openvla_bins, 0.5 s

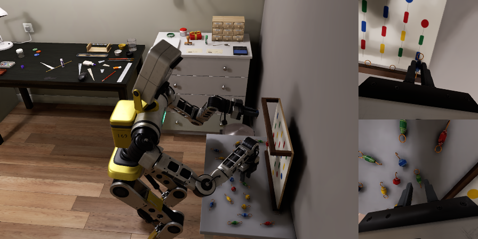R 321 281 1515, 2 79 61, 79 -38 47, 30. L 370 -31 1511, 98 22 2, 12 -61 78, 14. Base. Camera 1205, -3 -80 -61

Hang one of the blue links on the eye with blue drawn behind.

128 136 134 128 127 127 70 137 129 127 128 128 128 22 128 128 128
